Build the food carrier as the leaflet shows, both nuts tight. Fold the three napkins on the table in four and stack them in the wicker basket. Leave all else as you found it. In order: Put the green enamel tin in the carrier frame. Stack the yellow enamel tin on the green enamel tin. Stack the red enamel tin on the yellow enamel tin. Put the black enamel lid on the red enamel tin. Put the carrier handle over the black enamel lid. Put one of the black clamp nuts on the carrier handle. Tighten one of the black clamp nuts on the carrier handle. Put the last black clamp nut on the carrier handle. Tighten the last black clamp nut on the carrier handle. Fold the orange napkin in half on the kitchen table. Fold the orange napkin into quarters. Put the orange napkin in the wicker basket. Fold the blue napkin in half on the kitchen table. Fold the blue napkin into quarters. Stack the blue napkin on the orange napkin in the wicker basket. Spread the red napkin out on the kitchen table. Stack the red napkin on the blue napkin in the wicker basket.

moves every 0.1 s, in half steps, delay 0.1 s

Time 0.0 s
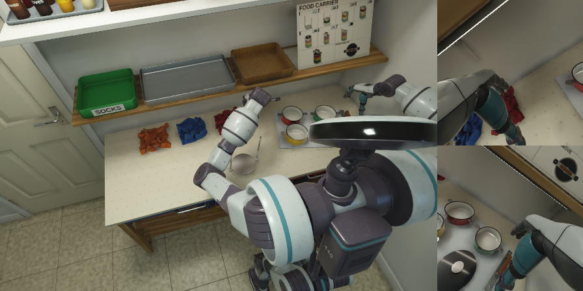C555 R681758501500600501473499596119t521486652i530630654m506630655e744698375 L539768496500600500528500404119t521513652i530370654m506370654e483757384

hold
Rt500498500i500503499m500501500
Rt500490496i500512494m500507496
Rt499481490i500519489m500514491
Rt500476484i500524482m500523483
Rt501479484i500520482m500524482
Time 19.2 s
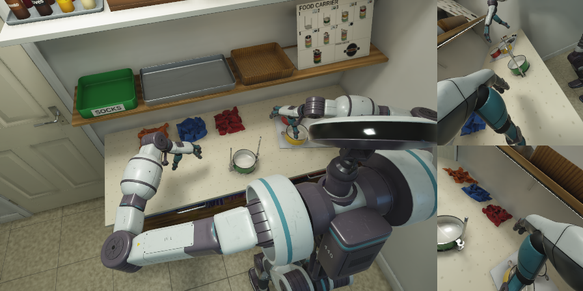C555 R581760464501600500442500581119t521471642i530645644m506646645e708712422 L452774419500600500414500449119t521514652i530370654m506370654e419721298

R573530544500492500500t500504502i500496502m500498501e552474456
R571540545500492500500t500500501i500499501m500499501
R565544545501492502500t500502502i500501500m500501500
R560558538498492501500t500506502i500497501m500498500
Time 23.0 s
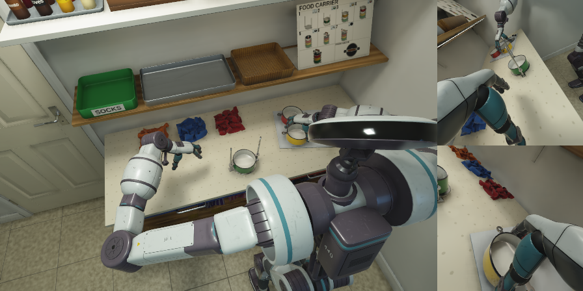C555 R608795482499600500432499573119t521483650i530629654m506627655e723712407 L452773419500600500414500449119t521514652i530370654m506370654e418721298

R495416493499498498500t500510503i499500500m500495501
R490408489499496498500
R479410482500494500500t500512503i500499500m500494501
R470416477500494500500e500472511
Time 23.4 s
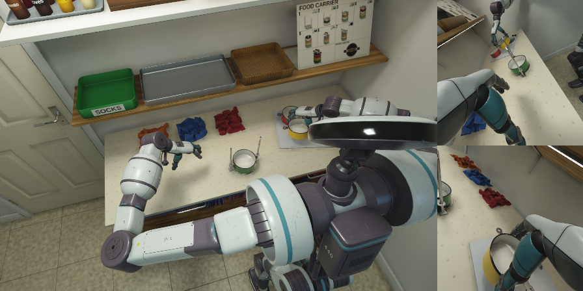C555 R606778479500600500430500572119t521485651i530629654m505628655e725706407 L452773419500600500414500449119t521514652i530370654m506370654e418720298

R463420473498494501500t499513503i500497501m501492501
R458426471498494501500
R452430466497492499500t499515504i500497501m501491501
R446436462499492498500
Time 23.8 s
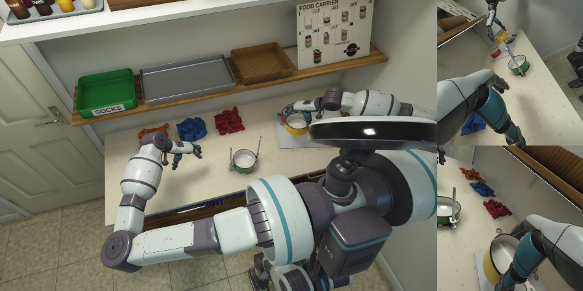C555 R600763474500600500428499569119t521486651i530628654m506628655e724702409 L452774419500600500414500449119t521514652i530370654m506370654e418721298

R439440460500490500500t499516504i499495501
R435450460500490500500t500517504m501489501
R432454459500488500500t500518504i499494502e461502544
R430460459498488501500e455502546
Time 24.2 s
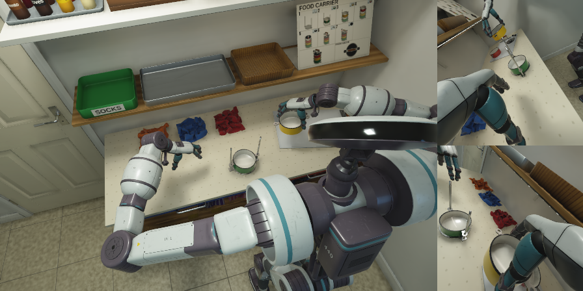C555 R586750465500600501423500563119t521486652i530628654m506629655e718702416 L452773419499600500414500449119t521514652i530370654m506370654e418721298

R428464458498488501500t500520504i499494501m501488500e449506548
R423470458500488500500t499520504i499492502e441510549
R422478456500488500500t499521504i499490502m501486501e435512551
R421482458500488500500e433514550
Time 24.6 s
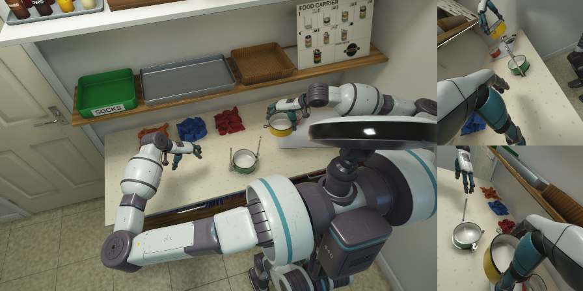C555 R570743456500600500417500556119t521488652i530629653m506630654e707703426 L452773419500600500414500449119t521514652i530370654m506370654e419721298

R421492456498488501500t499522504i499489503m501485501e428518547
R419494457500488500500e424518544
R419498457500490500500t499524504i499487503m501484501e421518541
R419500457501490502500e419518540
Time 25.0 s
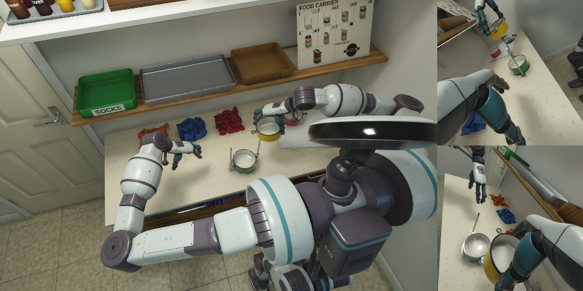C555 R553741446500600500413500549119t521488652i530629654m506630654e692707436 L452773419499600500414500449119t521514652i530370654m506370654e418720298

R419502459501488502500e417516536
R417504464500488500500e412516534
R419506470500490500500e413514529
R434532475e433526515
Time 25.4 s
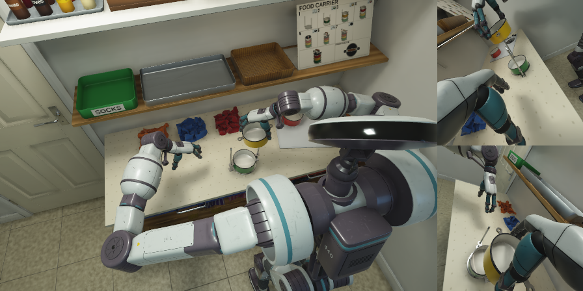C555 R536742438500600500409500542119t521488652i530629653m506629654e674710444 L452773419499600500414500449119t521514652i530370654m506370654e418720298

R452556483e456538503
R476556492
R495548498
R503526501
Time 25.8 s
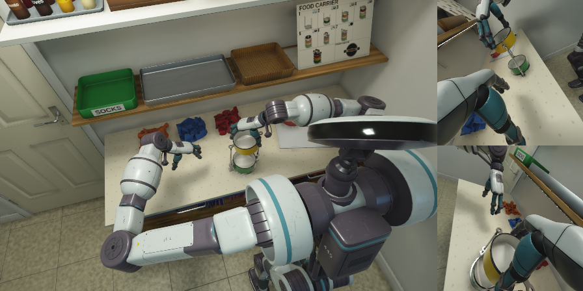C555 R527751435501600500408501540119t521488652i530629653m506629654e663717446 L452774419500600500414500449119t521514652i530370654m506370654e418721298

hold
Rt498523504i499488504m501483502
hold
hold
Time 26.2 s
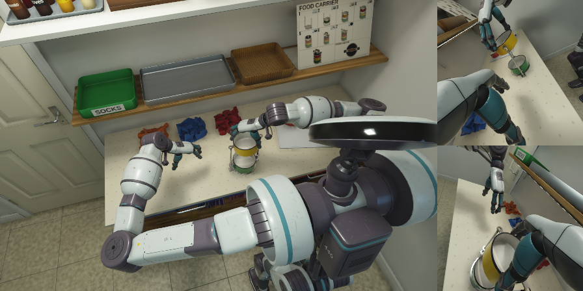C555 R527754435499600500409500540119t521488652i530630653m506630655e664719445 L452774419500600500414500449119t521514652i530370654m506370654e419720298

R502502499503500501500
R501502497503498503500
R503500497505498507500
R505500496507498508500
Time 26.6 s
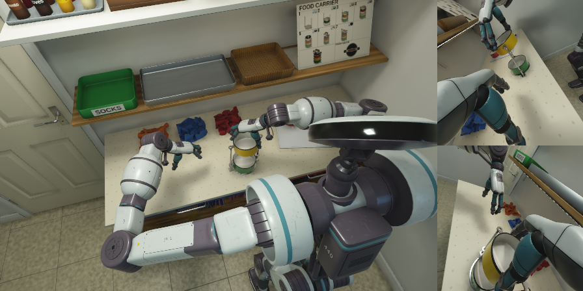C555 R527754435497600501408497540119t521488652i530629654m505629655e665719444 L452774419500600500414500449119t521514652i530370654m506370654e419721298

R507502495508498510500
R505500496508498510500
R504498499505498509500t498524504i499490503m501483501
R502498499504500505500
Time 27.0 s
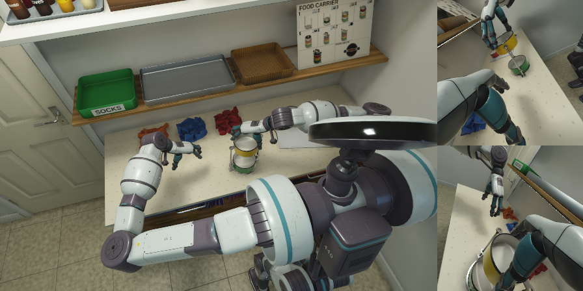C555 R528754434489599506408488538119t520487652i530629654m506629655e670722441 L452773419500600500414500449119t521514652i530370654m506370654e418721298

R502498499503500503500
hold
hold
hold
R498502501499500503500
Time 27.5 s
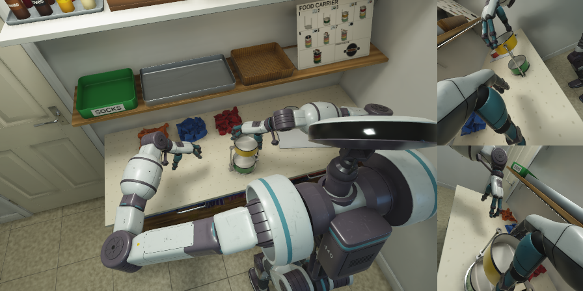C555 R528754434487599508409485538119t519487652i530629654m505629655e672723440 L452774419500600500414500449119t521514652i530370654m506370654e418720298

R497504499498500505500
R499508498
R500510500
R500512500t500523504m501482501
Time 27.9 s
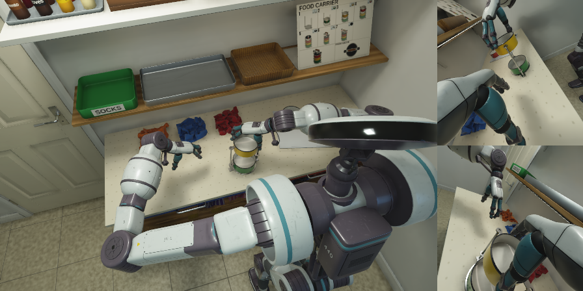C555 R528756434485599507409484538119t519487652i530629654m505629655e673724439 L452774419500600500414500449119t521514652i530370654m506370654e418721298

R500514500
R500518500
R500520500
R502514499
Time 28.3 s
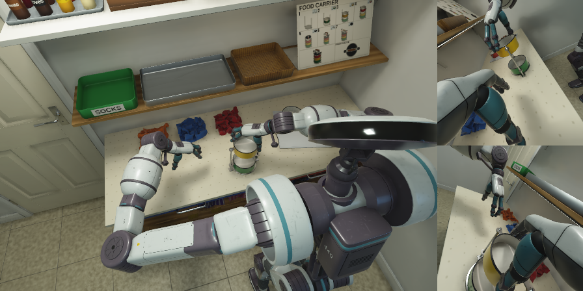C555 R528759434485599506409484538119t520487652i530629654m505629655e673726438 L452774419500600500414500449119t521514652i530370654m506370654e418720298

hold
hold
Rt501524504i499491502
R500500500
R500508500
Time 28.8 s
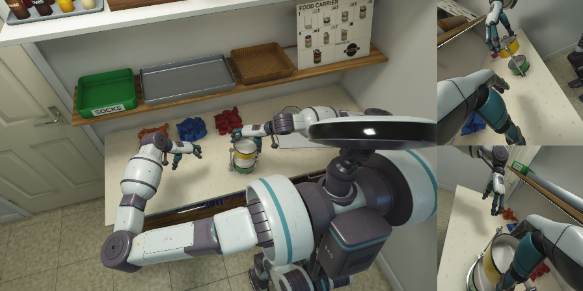C555 R528760434485599507409484538119t520487652i530628654m505629656e673727438 L452773419500600500414500449119t521514652i530370654m506370654e418720298

R500518500e501504497
R500528500i499494502m501484501e502508495
R500536500e503514490
R500540500e504520488
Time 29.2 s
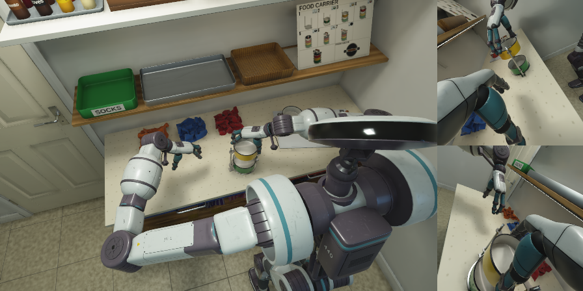C555 R528764434485599506409484538119t520486651i530627654m505628656e674728437 L452774419500600500414500449119t521514652i530370654m506370654e419721298

R501542497e504520488
R501542497
R500538500
R500532500
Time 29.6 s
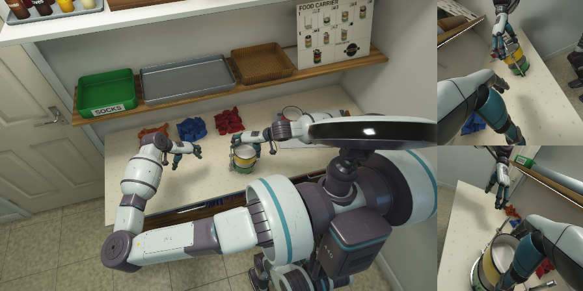C555 R528773434485599506409484538119t521487652i530628654m505628656e674732434 L452774419500600500414500449119t521514652i530370654m506370654e418721298

R500524500
R500518500
R500516500
R500514500
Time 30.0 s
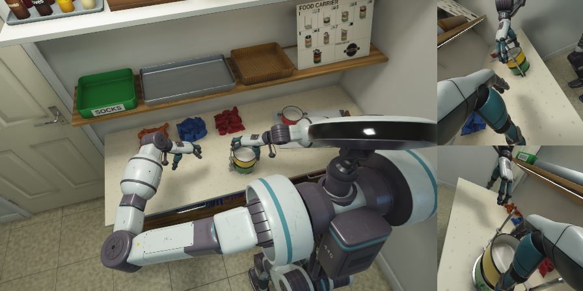C555 R528779434485599506409484538119t521487652i530628654m505628656e675735432 L452773419500600500414500449119t521514652i530370654m506370654e418720298

R500510500
R499504498
hold
R502500499
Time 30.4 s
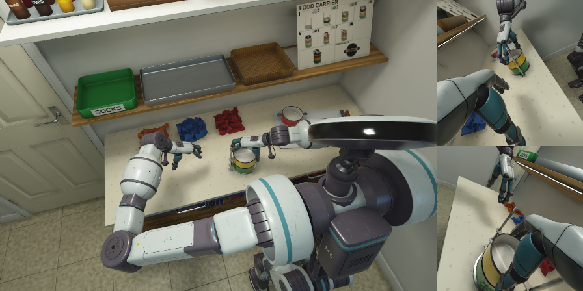C555 R528781434485599507409484538119t521487652i530628654m505628656e675737432 L452774419500600500414500449119t521514652i530370654m506370654e418721298

hold
R500500500t499518504i499495502m501487501
Rt500506502i500498501m500496501
Rt500499500i500501500m500501500
hold
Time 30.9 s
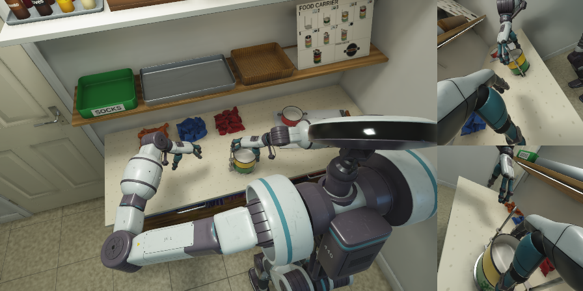C555 R528782434485599507409484538119t521486652i530628654m505628656e675737432 L452774419500600500414500449119t521514652i530370654m506370654e418721298

Ri500501500m500501499
Rt500501500i500502499
Rt500498500i500505498m500503498
Rt500494497i500507496m500507495
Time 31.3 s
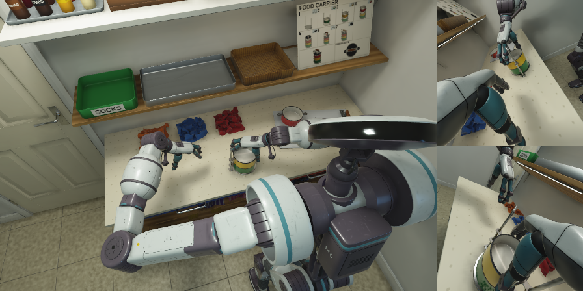C555 R528781434485599507409484538119t521485651i530629654m505631655e675737432 L452774419500600500414500449119t521514652i530370654m506370654e418721298

Rt501489495i500509495m501510493
Rt501490494i500512492m501511492
Rt499492495m501511493
Ri500505497m500506496
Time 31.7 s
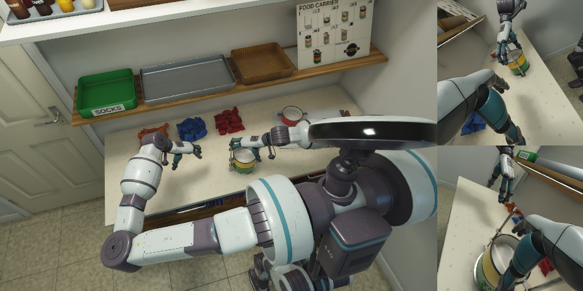C555 R528781434485599507409484538119t521477648i530637649m506638650e675737432 L452774419500600500414500449119t521514652i530370654m506370654e418721298

Rt498499498m500502499
Rt501500499i500499501m500499501
Rt502501500m500498502
Ri500499500m500498501
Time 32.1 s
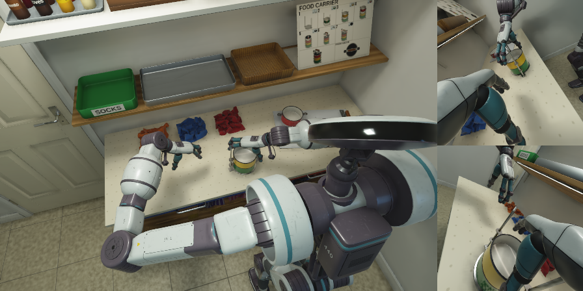C555 R528781434485599507409484538119t520472644i530644645m506645645e675737432 L452774419500600500414500449119t521514652i530370654m506370654e418721298

hold
hold
R500482500
R500460500
R500436500e497466520
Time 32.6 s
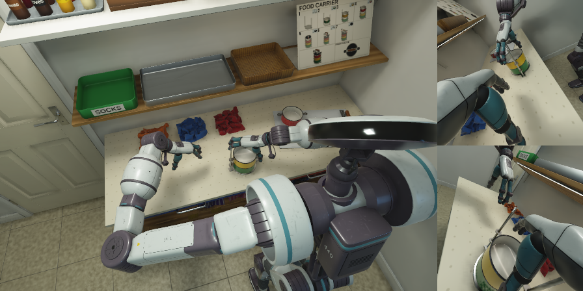C555 R528780434485599507409484538119t522472644i530643645m506644646e675736432 L452774419500600500414500449119t521514652i530370654m506370654e418721298

R501422502e494458525
R500412500499502498500e491456529
R503416501497506497500e487458528
R511426507496514495500
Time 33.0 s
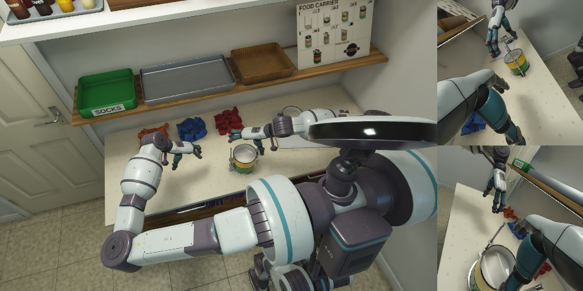C555 R528762434485599507409484539119t522472644i530643645m506644646e674729437 L452774419500600500414500449119t521514652i530370654m506370654e419720298

R524440515495522491500
R539458520494526489500
R551474529494528489500
R562492537495530491500
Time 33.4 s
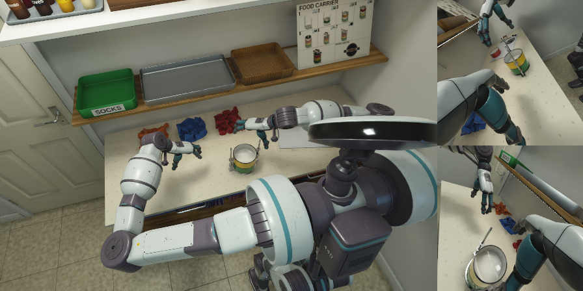C555 R534751437492600504416491554119t522472644i530643645m506644646e673722440 L452774419500600500414500449119t521514652i530370654m506370654e419720298

R571504543496528495500e551482484
R574512546499526496500
R573514550499524496500
R571516551499522496500
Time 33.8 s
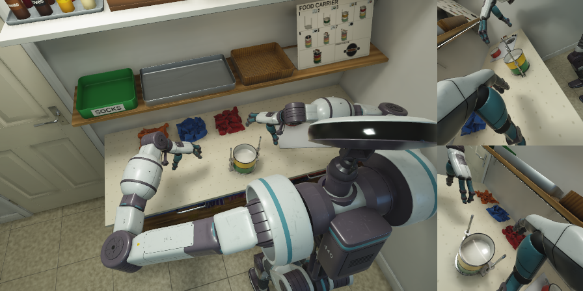C555 R549752446496600503428495570119t522472644i530643645m506644646e683719437 L452774419500600500414500449119t521514652i530370654m506370654e418721298

R570518552499522496500
R568520552499522496500e552484473
R568520554497520497500
R566520555497520499500
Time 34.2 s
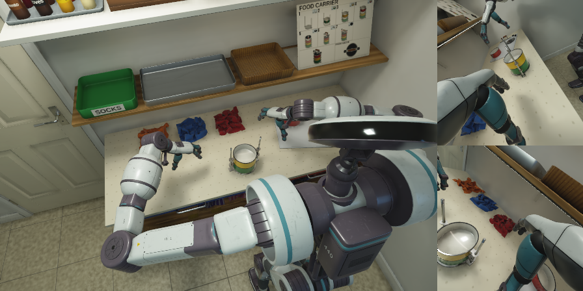C555 R564756458498600502441497580119t522472644i530643645m506644646e695717431 L452773419500600500414500449119t521514652i530370654m506370654e418720298

R566524555499522498500
R565522555499522496500
R561522559499522496500
R560524559499522498500e526490482
